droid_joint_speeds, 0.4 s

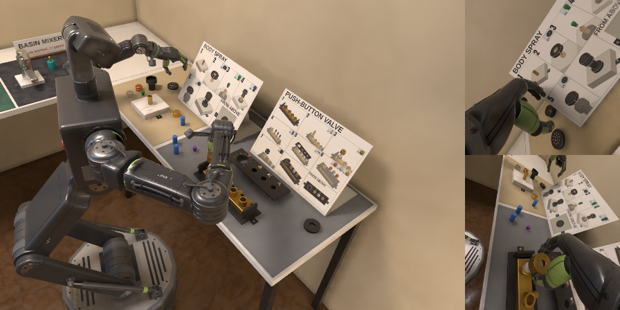R joints 91 50 -90 118 95 -53 -8, 403 -80 124, 1 0 -100, 27 96 0, 41, tips 15 18 124, 24 74 126, 6 75 125, -10 43 56, -22 42 51. L joints -30 65 47 124 55 -63 12, 416 481 163, 31 22 -93, -95 4 -30, 56, tips 15 -11 124, 24 -82 125, 6 -83 125, -10 -40 66, -22 -39 60. Torso joints 378. Base. Camera 37 -1032 1037, 32 68 -66, 93 -36 8

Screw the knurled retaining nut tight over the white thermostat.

[-0.03, -0.01, -0.02, 0.02, -0.06, 0.03, 0.03, 0.73, 0.002, 0.006, 0.000, -0.002, -0.003, 0.001, 0.000, 0.000, 0.000, 0.000, -0.001, 0.002, 0.000, 0.000, 0.000, 0.00, 0.00, 0.00, 0.00, 0.00, 0.00, 0.00, 0.41, 0.000, 0.000, 0.000, 0.000, 0.000, 0.000, 0.000, 0.000, 0.000, 0.000, 0.000, 0.000, 0.000, 0.000, 0.000, 0.000, 0.000, 0.000, 0.000]
